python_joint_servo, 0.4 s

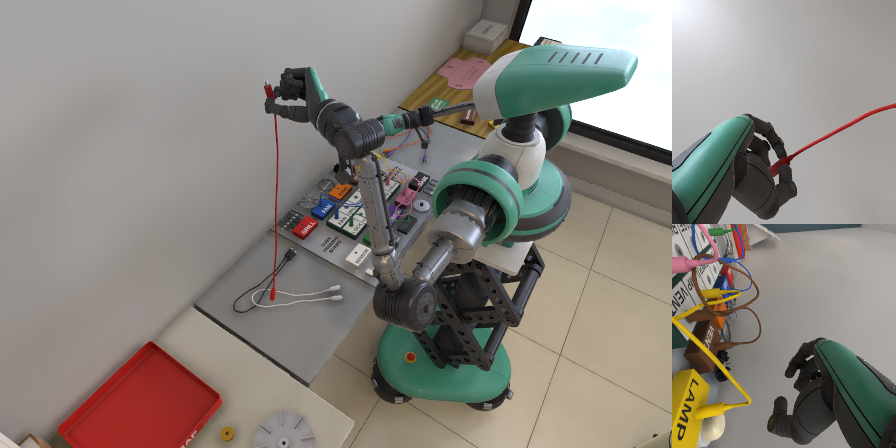R joints 37 69 -59 101 3 20 15, 538 -204 954, 79 26 -55, 3 89 46, 15, tips 17 26 106, 17 68 108, 7 44 74, -10 40 66, -22 39 59. L joints 1 83 66 109 98 -62 -84, 402 443 1506, 93 36 1, -36 93 1, 1, tips 18 -35 106, 20 -58 108, 6 -45 63, -11 -43 56, -22 -42 51. Torso joints 317. Base. Camera -98 951 1942, 37 -55 -75, -83 -56 0
right.servo_j([0.646, 1.201, -1.035, 1.756, 0.047, 0.352, 0.266])
right.gripper.move(0.015)
right.move_thumb(0.017, 0.026, 0.106)
right.move_index(0.017, 0.068, 0.108)
right.move_middle(0.007, 0.044, 0.074)
right.move_ring(-0.010, 0.040, 0.066)
right.move_little(-0.022, 0.039, 0.059)
left.servo_j([0.011, 1.446, 1.147, 1.909, 1.718, -1.080, -1.473])
left.gripper.move(0.001)
left.move_thumb(0.018, -0.035, 0.106)
left.move_index(0.020, -0.058, 0.108)
left.move_middle(0.006, -0.045, 0.063)
left.move_ring(-0.011, -0.043, 0.056)
left.move_little(-0.022, -0.042, 0.051)
torso.move(0.317)
base.move(0.000, 0.000, 0.000)

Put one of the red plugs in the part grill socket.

right.servo_j([0.737, 1.277, -1.130, 1.694, -0.175, 0.583, 0.255])
right.move_thumb(0.017, 0.025, 0.106)
right.move_little(-0.021, 0.039, 0.059)
left.servo_j([0.007, 1.395, 1.155, 2.049, 1.456, -1.030, -1.302])
left.gripper.move(0.000)
left.move_thumb(0.020, -0.047, 0.100)
left.move_index(0.022, -0.044, 0.098)
left.move_little(-0.021, -0.042, 0.052)
